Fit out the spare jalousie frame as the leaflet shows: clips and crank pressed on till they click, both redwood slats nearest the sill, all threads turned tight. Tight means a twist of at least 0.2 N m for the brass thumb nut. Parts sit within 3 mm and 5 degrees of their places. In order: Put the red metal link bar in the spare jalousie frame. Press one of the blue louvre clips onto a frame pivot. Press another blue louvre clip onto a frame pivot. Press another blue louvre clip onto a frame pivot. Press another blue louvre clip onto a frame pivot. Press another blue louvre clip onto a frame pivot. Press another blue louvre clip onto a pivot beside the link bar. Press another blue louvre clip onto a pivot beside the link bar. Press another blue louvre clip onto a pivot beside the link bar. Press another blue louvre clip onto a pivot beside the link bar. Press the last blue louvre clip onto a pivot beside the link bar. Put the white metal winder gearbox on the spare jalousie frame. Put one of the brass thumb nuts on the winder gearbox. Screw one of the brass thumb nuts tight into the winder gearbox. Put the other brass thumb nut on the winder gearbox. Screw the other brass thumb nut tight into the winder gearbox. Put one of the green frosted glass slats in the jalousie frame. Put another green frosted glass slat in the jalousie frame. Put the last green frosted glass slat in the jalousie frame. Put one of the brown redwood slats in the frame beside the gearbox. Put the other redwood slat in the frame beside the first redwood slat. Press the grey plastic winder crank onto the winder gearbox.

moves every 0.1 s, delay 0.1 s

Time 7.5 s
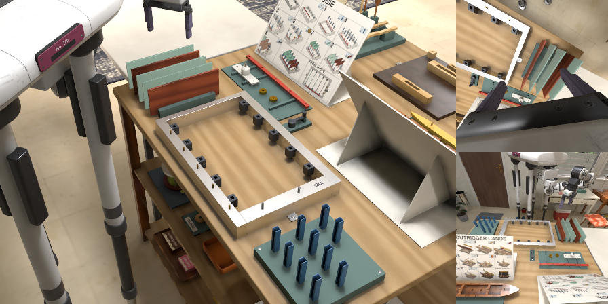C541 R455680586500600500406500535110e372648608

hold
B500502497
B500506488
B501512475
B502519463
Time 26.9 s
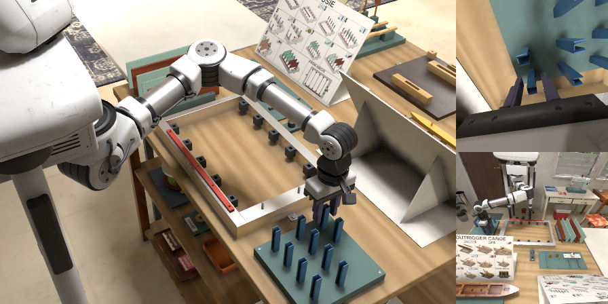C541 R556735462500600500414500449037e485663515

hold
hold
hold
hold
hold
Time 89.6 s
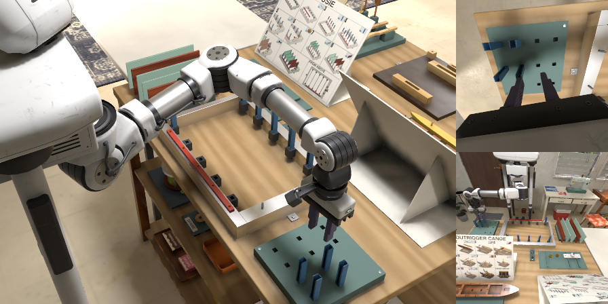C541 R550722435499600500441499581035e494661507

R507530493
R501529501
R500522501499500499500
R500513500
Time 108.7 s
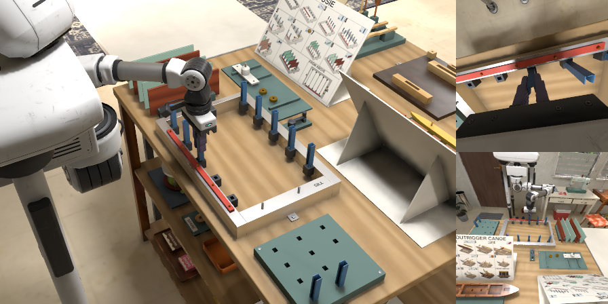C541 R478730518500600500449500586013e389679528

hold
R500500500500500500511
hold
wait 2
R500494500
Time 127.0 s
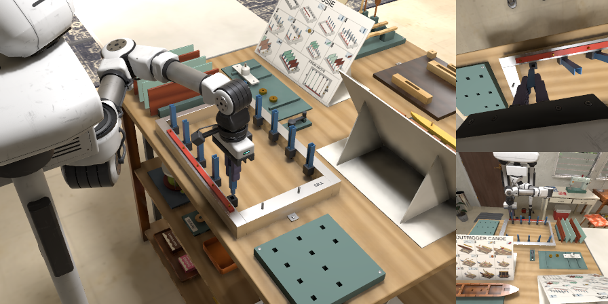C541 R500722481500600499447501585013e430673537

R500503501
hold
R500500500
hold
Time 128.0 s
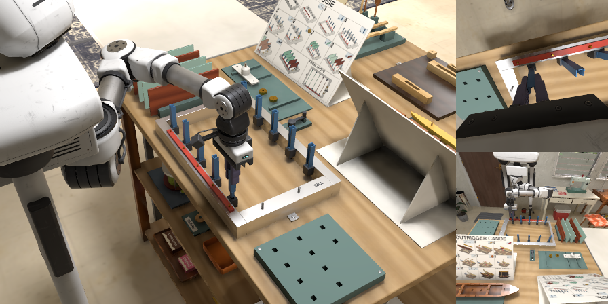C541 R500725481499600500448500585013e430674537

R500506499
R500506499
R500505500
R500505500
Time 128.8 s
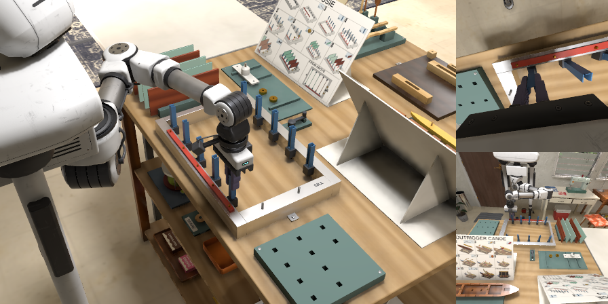C541 R500729481499600500448499585013e431676537

R500505500
R500506500
R500508500
R500510500
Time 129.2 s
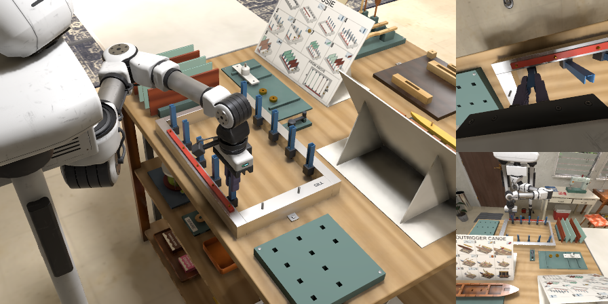C541 R500730481499600500448499585013e430676537

R501501500500500500500
hold
hold
hold
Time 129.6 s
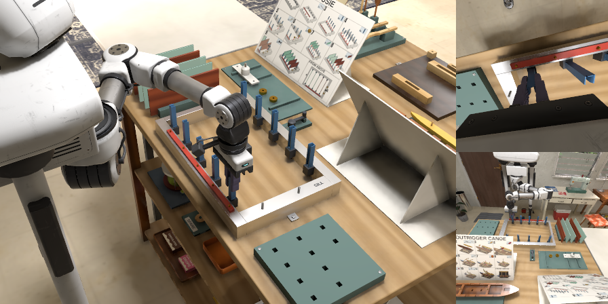C541 R500730481499600500448500585013e430677537

hold
hold
R501499500
R501497500
hold
hold
R500500500
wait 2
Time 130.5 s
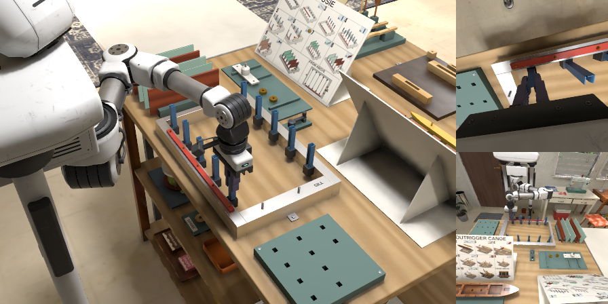C541 R500730481499600500448500585013e430676537

hold
R500500500500500500511
hold
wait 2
R500499500
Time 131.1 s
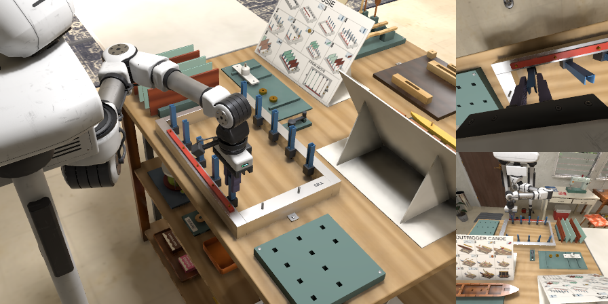C541 R500730481499600500448500585024e430676537

R500487500
R501470500
R501455500
R501448502500499500504
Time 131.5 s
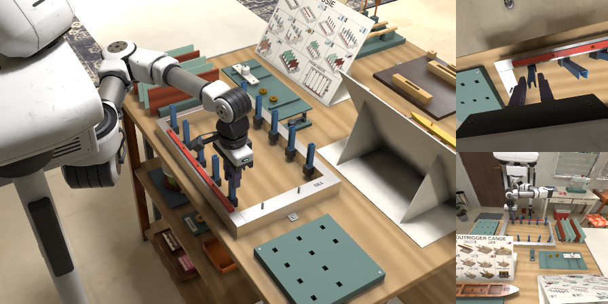C541 R500724481500600500448500585024e430673537

R509454515500490501500
R520467532500479501510e495466494
R529484546500471500500e493469494
R533497553500466500505e499482496
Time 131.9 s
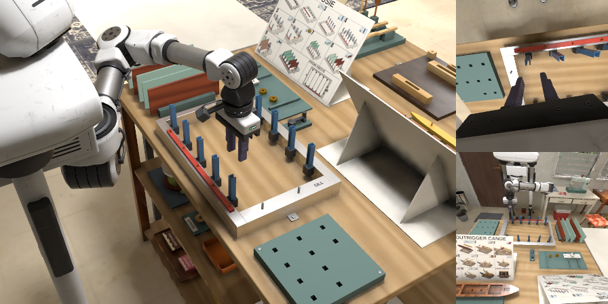C541 R504706488499600500436499577034e430661535

R535504555500464500500
R535506556500464500505
R534506556501465499500
R534506556501464499506
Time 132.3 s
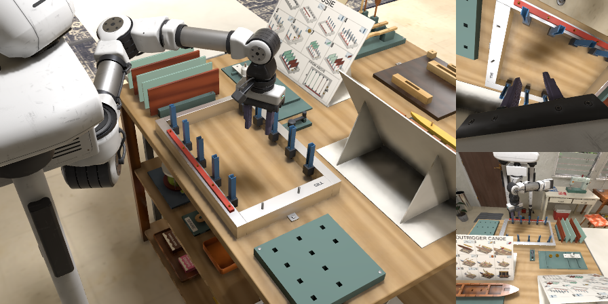C541 R518706510499600499407499536044e432656534

R535507555501464500500
R535507555501464500504
R532506552501467500500
R529505547501470500500
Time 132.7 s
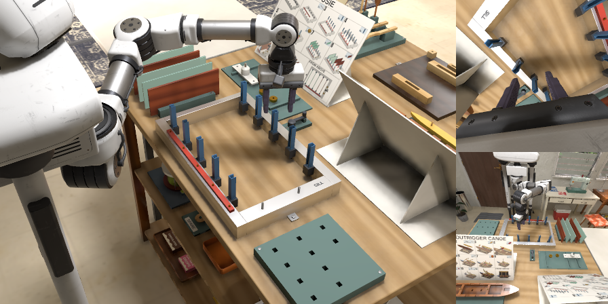C541 R532708534499600499401499485054e443657533

R523505537501476499500
R517505527501483499500
R509503515501490500500
R503502505501496500503
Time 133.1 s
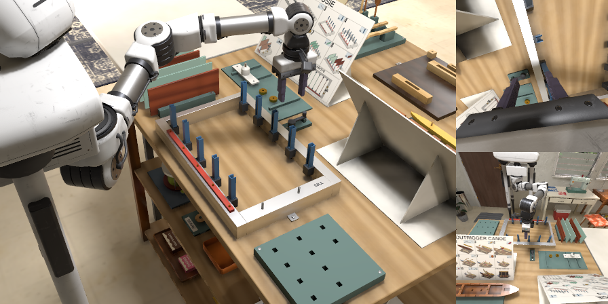C541 R541709550500600499413499451054e454659531

R501501501
hold
hold
hold
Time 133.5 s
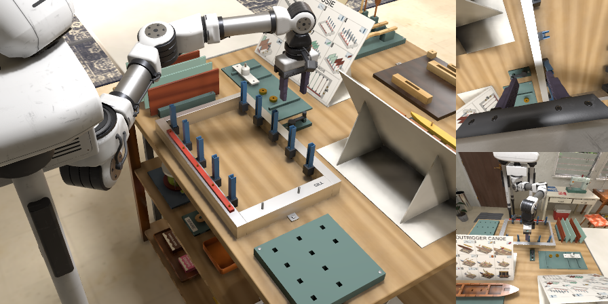C541 R542709552500600499414500448057e455659530

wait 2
B501503500
B501508500
B502513500
B503518500
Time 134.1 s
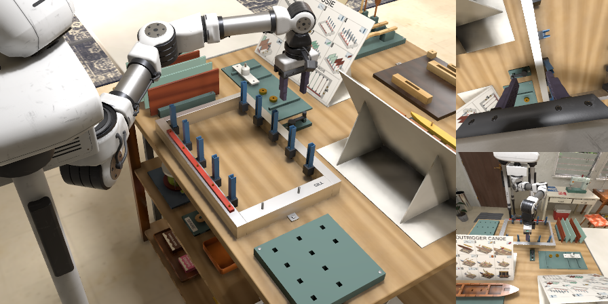C541 R542710553500600500414500448057e455659532

B504522501
B505525501
B506529500
B506533500
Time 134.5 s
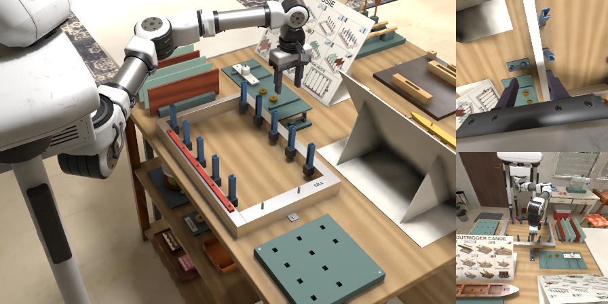C541 R538710562500600499414500448057e452659540

B506536500
B507538501
B508541501
B508543501
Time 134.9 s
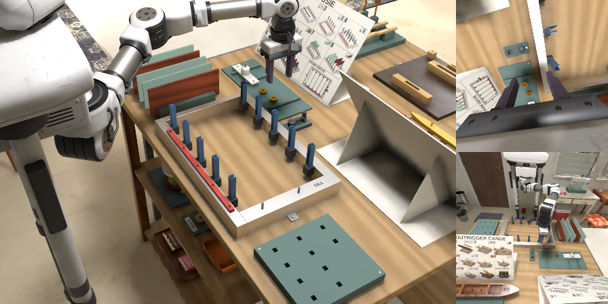C541 R533709576500600499414500448057e446659554

B508544500
B508544500
B508545501
B508545501
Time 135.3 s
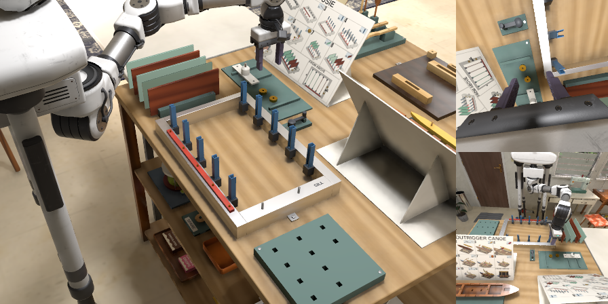C541 R526710594500600499414500448057e440659572

B508544501
B508543500
B508541500
B507539501
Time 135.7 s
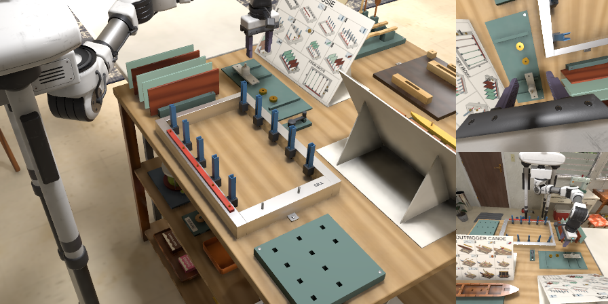C541 R519710612500600499415500448057e433659590

B506536501
B506533501
B506530500
B505527500
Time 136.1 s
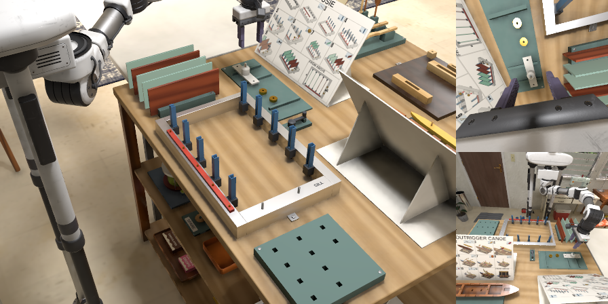C541 R513710627500600499415500448057e427659605

B504523500
B503518500
B502514500
B502509500
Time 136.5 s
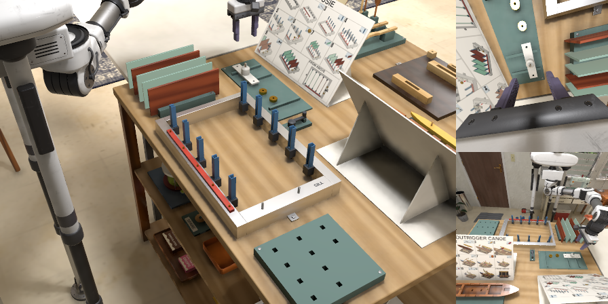C541 R510710637500600499415500448057e423659615

hold
hold
hold
hold
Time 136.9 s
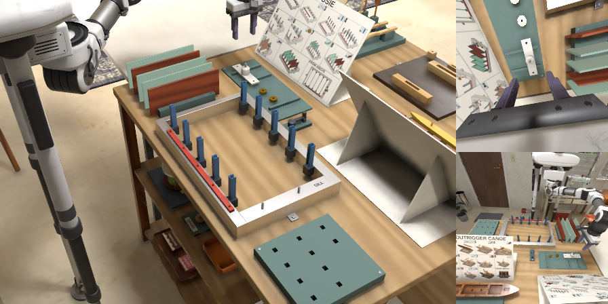C541 R509710639500600499415500448057e423659617

hold
hold
hold
R501514500
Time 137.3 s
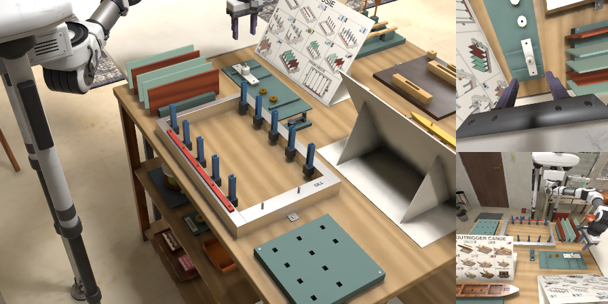C541 R509710639500600499415500448057e423659617

R502530500
R503541499500501500500
R504542499
R503535499
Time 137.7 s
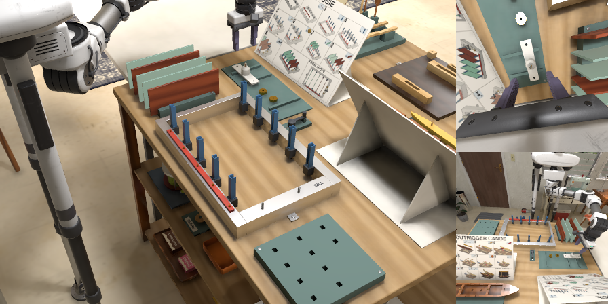C541 R510722639500600499414500448057e423664618

R502525500
R501514500
R500508500
hold
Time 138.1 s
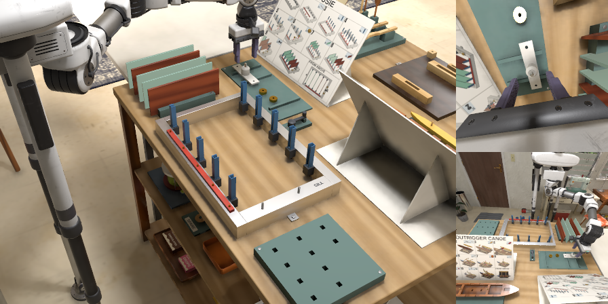C541 R511732639500600500414500448057e424669618

hold
hold
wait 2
R501509500500500500497
R501519500
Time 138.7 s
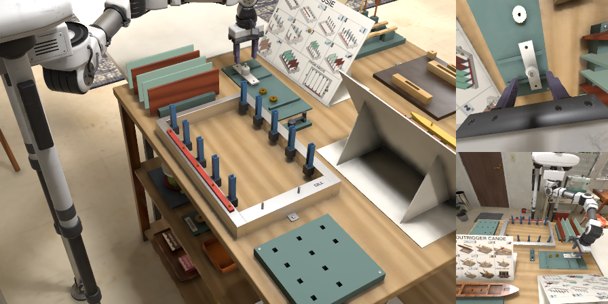C541 R511732639500600500414500448057e424670618

R500523500
R500520500501500500500
R500517500501500500490
R500515499
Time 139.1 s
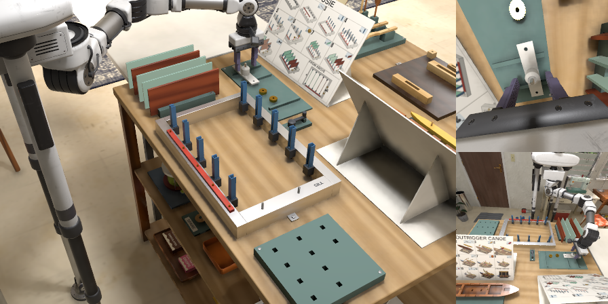C541 R511740639500600500414500448054e424674619

R500510500
hold
hold
R500499500500501500460
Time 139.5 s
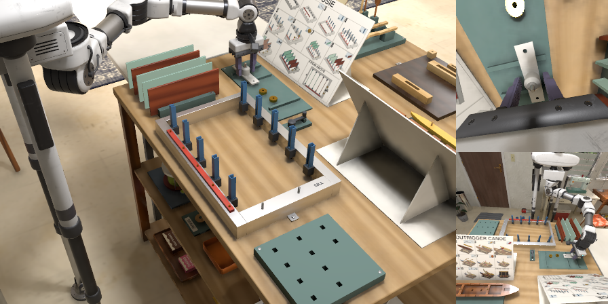C541 R511745639500600500414500448044e424676619

R500500500500500500460
R500500500500500500470
hold
hold
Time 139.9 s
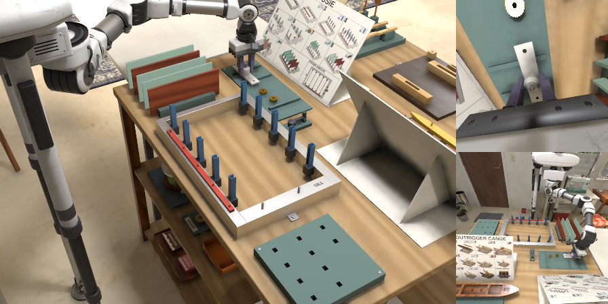C541 R511745639500600500414500449029e424676619

hold
R500484500
R500465500
R501447497500501500500
R501440491500502500500
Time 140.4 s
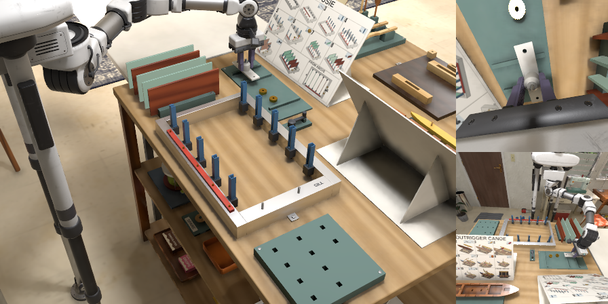C541 R511738639500600500414500449029e424672619

R503444476500507500500
R504455460500511501500
R506473446500515501500
R507488438499517500500
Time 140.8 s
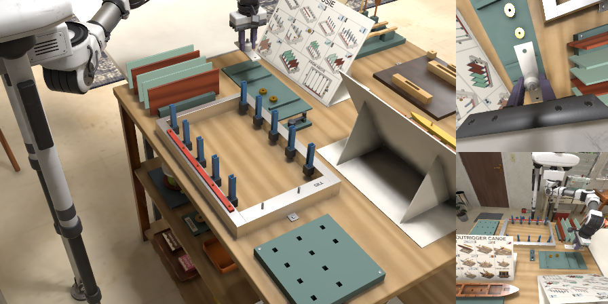C541 R512715629500600501410500457029e424661617

R507498435499519500500
R507500434500519500500
R507501433500519500500
R507501434499519500500
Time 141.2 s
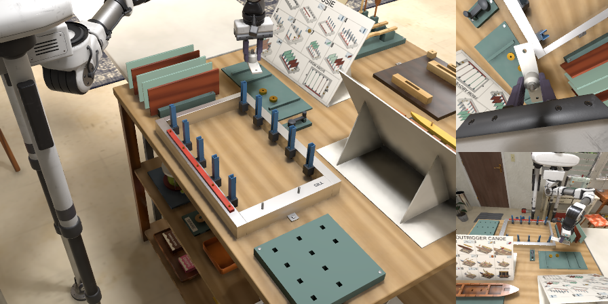C541 R516713602500600501402500482029e427658615

R507502434499519500500
R508502434499518500500
R508501434500518500500
R507501434500519500500
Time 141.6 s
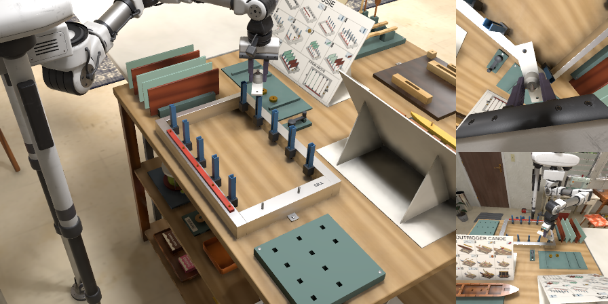C541 R520714574500600500400500510029e438658610

R507501434500519500500
R507501434499518500500
R507501434499518500500
R507501434500519500500
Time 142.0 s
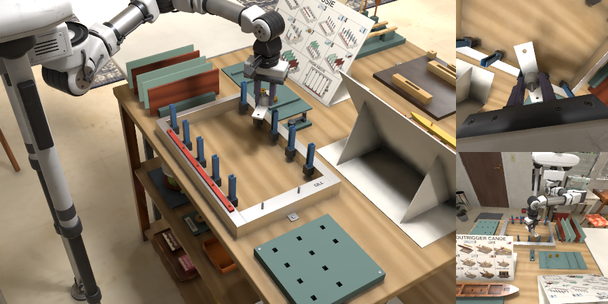C541 R523714547500600500407500536029e452658601

R507501435500519500500
R507501435500518500500
R507502434499518500500
R507502434499519499500
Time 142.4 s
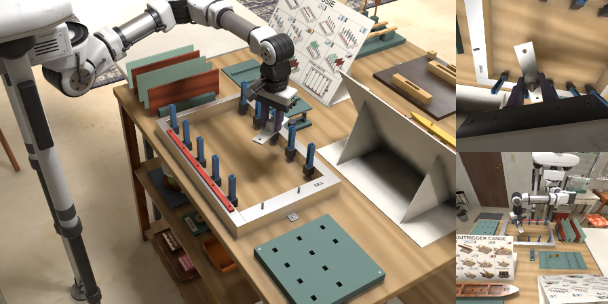C541 R527715519500600501420499560029e467659585

R507502434500519499500
R507504436500518499500
R506515446500515500500
R504527460500512500500
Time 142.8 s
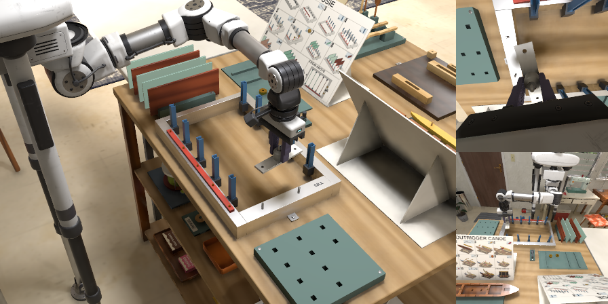C541 R531716491500600500440500580029e479661564

R503530477
R501525491499502499500
R500516499
R500508501
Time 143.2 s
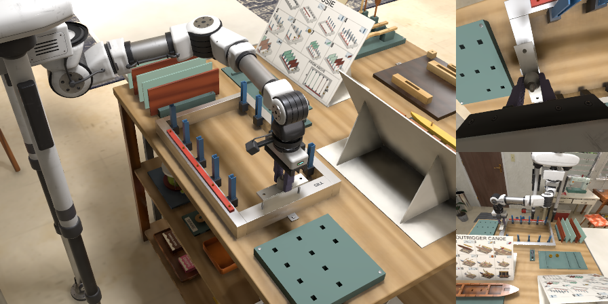C541 R532727479500600500449500586029e483667554

hold
hold
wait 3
R500501500
R499503499
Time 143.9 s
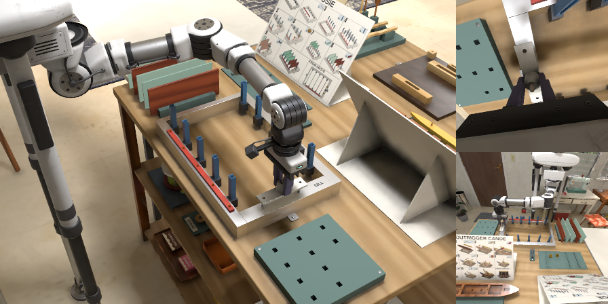C541 R532729480501600500449500586029e483668555

R499504499
R499504499
R499505500
R500505500
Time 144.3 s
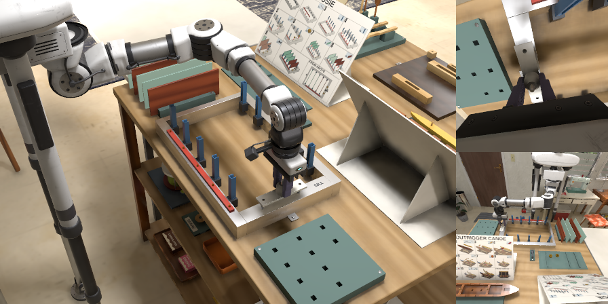C541 R532731479501600500449500586029e483669555

R500505500
R500505500
R500505500
R500504500
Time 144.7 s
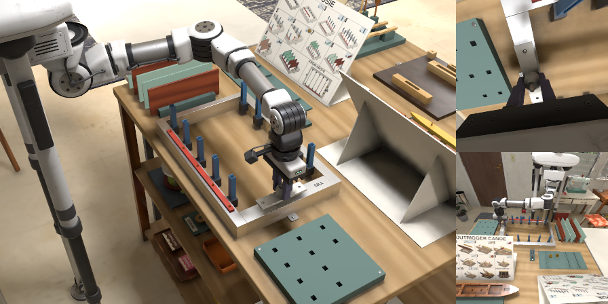C541 R532733479501600500449500586029e484670555

R500504500
R500505500
R500505500
R500505500
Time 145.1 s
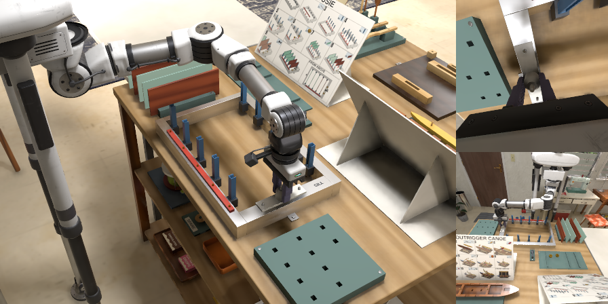C541 R532735479501600500449500586029e484671555

R500505500
R499505500
R499504500
R500500500
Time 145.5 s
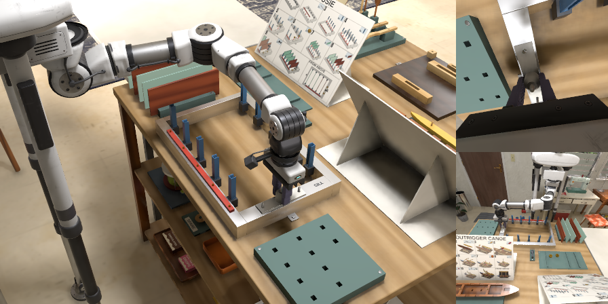C541 R532737479501600500449501586029e484672555

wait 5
R500500500500500500511
hold
hold
hold
hold
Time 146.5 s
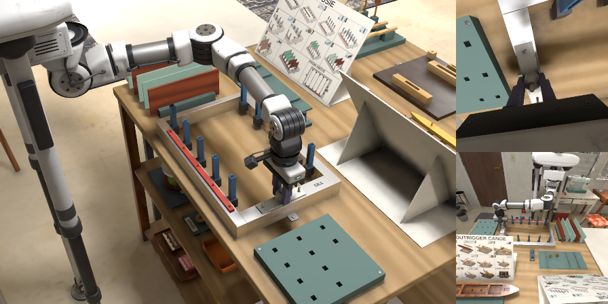C541 R532737479501600500449500586033e484672555

hold
hold
R500489500
R500474500
R500458501
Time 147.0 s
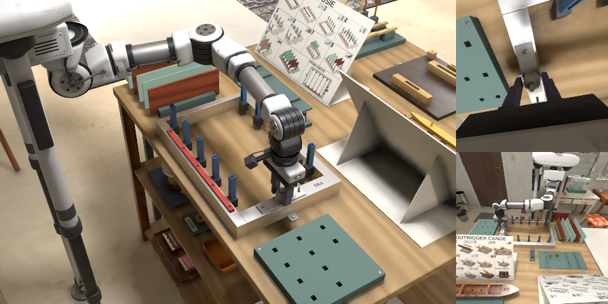C541 R532736479501600500449500586040e484671555

R500448504500499500500
R501447516500494501500
R502453533500488501503
R503470549500483500500
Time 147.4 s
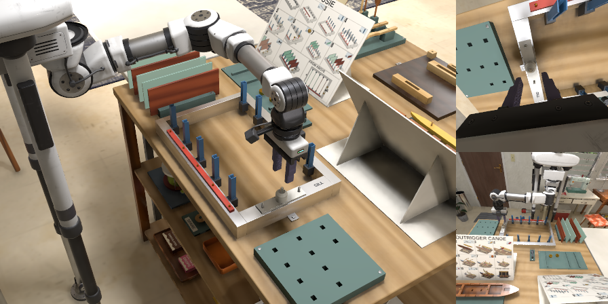C541 R532716482500600500446500584040e482661556

R503489559500479500500
R502503563500477501500
R502508564500476501500
R502510564500476500500
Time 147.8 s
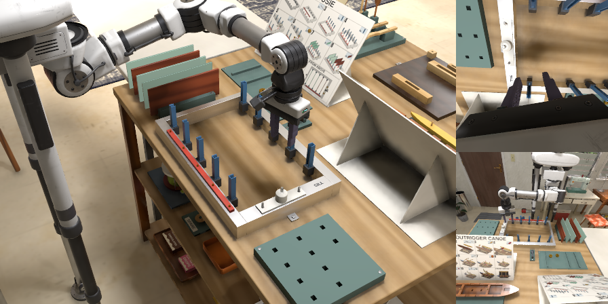C541 R532709505500600500424500565043e474657573

R503510564501476500503
R502510564501477500500
R502510564500477500500
R502510564500476500500
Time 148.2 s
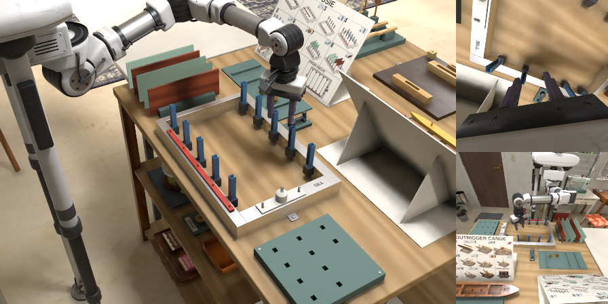C541 R533713532500600500406500535046e464657589

R503510564500476501500
R503510564500477501500
R503510564500477500503
R502510564501476500500
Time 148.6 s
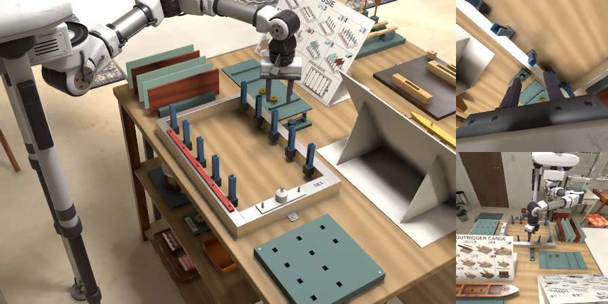C541 R533717560500600499400500501046e453659600

R502510564501476500504
R503515562500477500500
R503521560500478500500
R502531548501483500500
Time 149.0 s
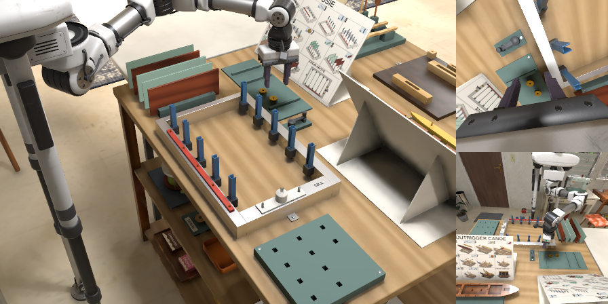C541 R534722587500600499406499467050e446662606

R501540533501489500500
R501539517501494499500
R500530507500497499500
R500519501
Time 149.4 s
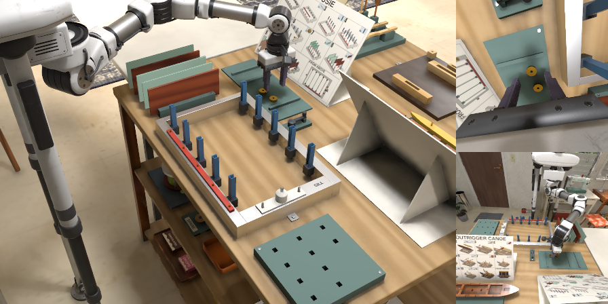C541 R534737602500600500414500449050e445670608

R500510500
hold
R500501500
R500500500
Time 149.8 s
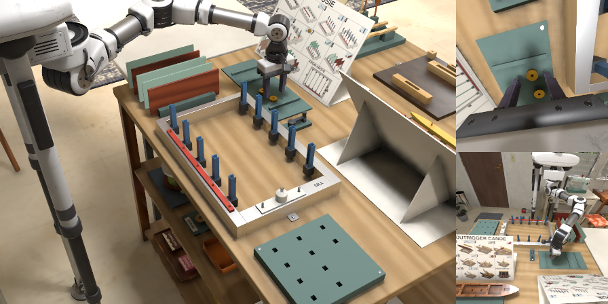C541 R534742602500600500414500449050e445673609

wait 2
R500507500500500500497
R500514500
R500516499
R500513499
